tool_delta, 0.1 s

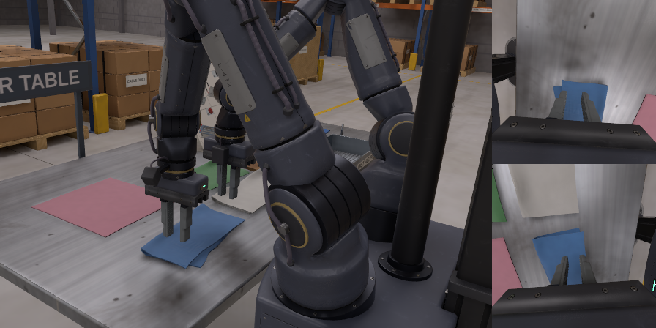R -21 404 965, 0 100 0, 84 0 -54, 20. L -112 421 794, 0 100 0, -90 0 44, 27. Base. Camera 491, 2 33 94, 100 -5 0

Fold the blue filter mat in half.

R500500500 L512493517500500491503 B500500500
